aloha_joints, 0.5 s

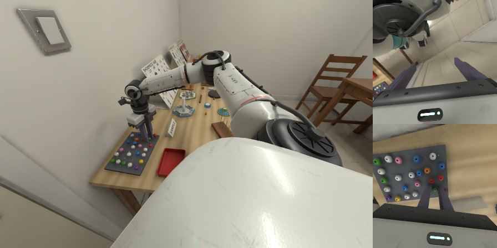R joints 104 55 -119 86 -80 73 23, 503 -368 24, 0 0 -100, 7 -100 0, 24. L joints 21 117 29 136 -35 101 -126, 195 285 290, 0 0 -100, 0 100 0, 128. Torso joints 287. Base. Head -60 39. Camera 113 -74 487, 39 -67 -63, -87 -50 0
[0.358, 2.033, 0.505, 2.378, -0.612, 1.763, -2.196, 1.00, 1.807, 0.956, -2.077, 1.496, -1.401, 1.276, 0.409, 0.19, 0.287, 0.000, 0.000, 0.000, -1.045, 0.688]

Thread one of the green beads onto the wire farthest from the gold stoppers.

[0.360, 2.032, 0.505, 2.379, -0.612, 1.763, -2.196, 1.00, 1.823, 0.961, -2.071, 1.501, -1.397, 1.296, 0.409, 0.11, 0.287, 0.000, 0.000, 0.000, -1.045, 0.688]
